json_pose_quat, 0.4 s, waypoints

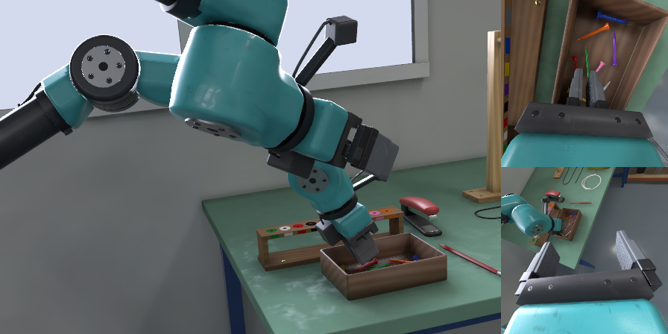R 569 -317 1148, 84 25 -48, 23 -97 -11, 94. L 768 -80 895, 46 0 -89, -11 -99 -5, 10. Camera 212 -814 1286, 42 87 -24, 89 -45 -9
{"right": {"position": [0.569, -0.317, 1.148], "rotation": [0.107, -0.857, -0.071, -0.499], "gripper": 0.094}, "left": {"position": [0.768, -0.080, 0.895], "rotation": [0.013, -0.970, 0.060, -0.235], "gripper": 0.010}}

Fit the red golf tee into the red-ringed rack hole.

{"left": {"position": [0.771, -0.074, 0.895], "rotation": [0.010, -0.971, 0.025, -0.237]}}
